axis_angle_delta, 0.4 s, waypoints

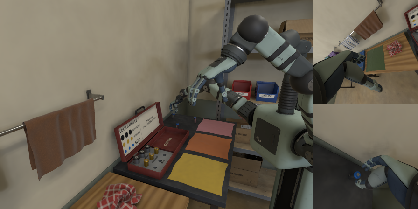R 364 -789 74, 0 0 -100, 54 -84 0, 38, tips 12 14 104, 20 64 106, 5 64 106, -8 34 55. L 520 212 472, 0 0 -100, -100 0 0, 81, tips 13 10 103, 18 -89 104, 3 -89 105, -11 -90 102. Base. Camera 734 672 616, -14 -94 -30, -99 16 -2

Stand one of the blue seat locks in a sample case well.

right position: 0.0 0.0 -2.9; thumb: 0.0 -0.1 0.0; index: 0.0 -0.1 0.0; middle: 0.0 -0.1 0.0; ring: 0.0 0.0 0.0
left position: 0.0 0.0 0.0; rotation: -0.54 -0.84 0.05 0.1
base: 0.0 0.0 0.0
